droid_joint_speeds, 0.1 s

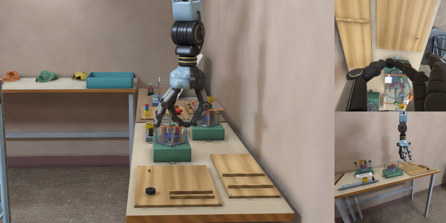R joints 32 68 5 110 -69 5 -127, 534 -251 153, 0 0 -100, -97 25 0, 21, tips 0 -24 175, 30 98 174, 0 21 177, -30 96 175. Torso joints 908. Camera 5 -1648 484, 31 93 -20, 95 -31 0

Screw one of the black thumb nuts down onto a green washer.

[-0.59, -0.19, -0.24, 0.26, 0.14, -0.23, 0.42, 0.96, 0.000, -0.010, 0.000, 0.000, 0.000, 0.000, 0.000, 0.000, 0.000, 0.000, 0.000, 0.000, 0.000]
